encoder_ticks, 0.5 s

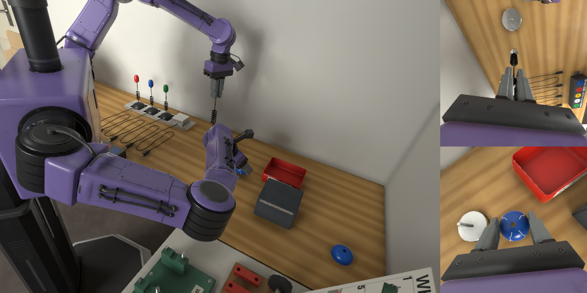R joints 76 33 87 101 19 73 48, 592 -46 39, 62 16 -77, 24 -97 0, 55. L joints 150 6 23 88 4 -79 152, 531 139 245, 0 0 -100, -97 -26 0, 10. Torso joints 666. Base. Camera 194 -675 627, 35 74 -57, 93 -35 11
2909,2422,3034,3200,2260,2876,2591,55,3755,2119,2314,3049,2098,1148,3781,10,666,0,0,2048

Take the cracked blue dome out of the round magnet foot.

2885,2419,3023,3186,2222,2874,2628,45,3755,2119,2314,3048,2098,1147,3781,0,666,0,0,2048
